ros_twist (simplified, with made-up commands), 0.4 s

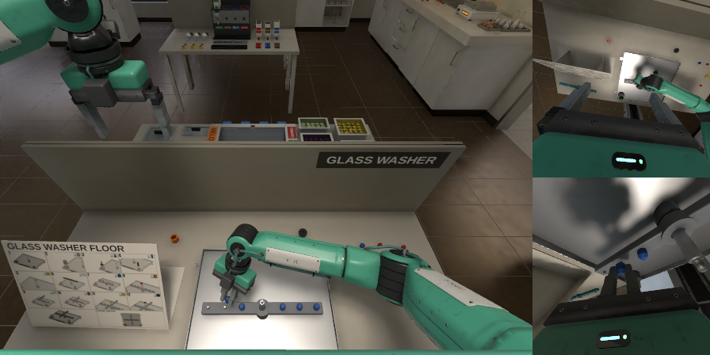R 344 114 103, -43 25 -87, -50 -87 0, 16. L 506 250 583, 0 0 -100, 0 -100 0, 110. Base. Head 0 48. Camera 135 2 867, 67 0 -75, 0 -100 0

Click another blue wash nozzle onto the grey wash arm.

right_twist: {linear: {x: -0.035, y: 0.022, z: -0.010}, angular: {x: 0.00, y: 0.00, z: 0.00}}
right_gripper: {position: 0.000}
left_twist: {linear: {x: 0.000, y: 0.000, z: 0.000}, angular: {x: 0.00, y: 0.00, z: 0.00}}
left_gripper: {position: 0.110}
cmd_vel: {linear: {x: 0.000, y: 0.000}, angular: {z: 0.000}}
head: {pan: 0.00, tilt: 0.00}
